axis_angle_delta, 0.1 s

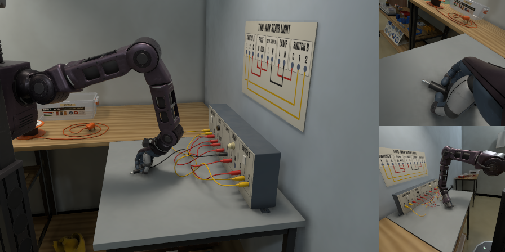R 162 -400 801, -25 28 -93, 74 67 0, 8, tips 14 24 90, 15 54 91, 5 37 63, -8 34 56, -18 33 50. Base. Camera -782 -731 1309, 93 15 -32, 16 -99 0

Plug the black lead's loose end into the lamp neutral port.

position: -0.1 -0.1 -0.1; rotation: -0.94 0.15 0.29 0.1; gripper: 0.5; thumb: 0.0 0.2 0.0; index: 0.0 -0.5 0.0; middle: 0.0 0.0 0.0; ring: 0.0 0.0 0.0; little: 0.0 0.0 0.0
base: 0.0 0.0 0.0
